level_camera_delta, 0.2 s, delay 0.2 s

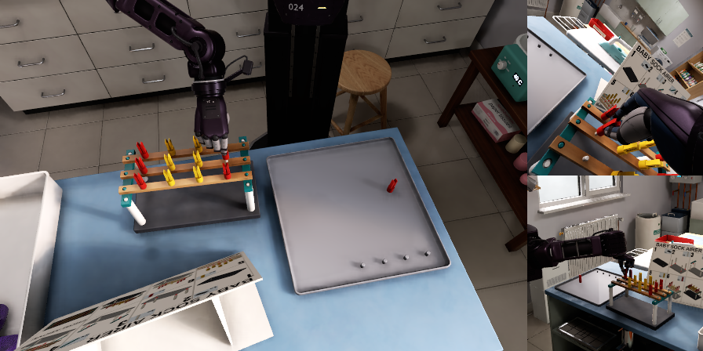R -101 616 460, 1 100 -6, 7 -6 -100, 0, tips 13 32 104, 13 48 105, 6 37 54, -9 35 49, -18 35 44. Base. Camera 809, -2 84 53, 100 3 0

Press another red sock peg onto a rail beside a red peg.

R500511501t501508498i501491497m500500500r500500500l500499500 B500500500
